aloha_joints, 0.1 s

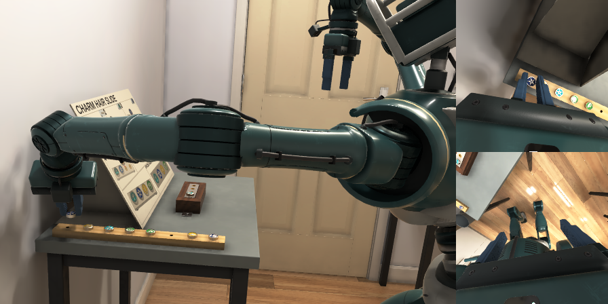R joints 146 34 -93 108 143 -101 79, 271 -101 1127, 0 0 -100, 0 -100 0, 110. L joints 104 63 -114 63 -54 61 -54, 581 452 859, 39 -36 -85, -69 -72 -1, 18. Torso joints 264. Base. Camera -107 899 1178, 56 -80 -23, -81 -58 7
[1.823, 1.102, -1.998, 1.104, -0.936, 1.071, -0.945, 0.17, 2.544, 0.587, -1.621, 1.886, 2.503, -1.767, 1.376, 1.00, 0.264, 0.000, 0.000, 0.000]

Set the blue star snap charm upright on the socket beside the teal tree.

[1.947, 1.238, -2.037, 1.364, -1.087, 1.041, -0.704, 0.00, 2.545, 0.586, -1.620, 1.886, 2.504, -1.766, 1.377, 1.00, 0.264, 0.000, 0.000, 0.000]
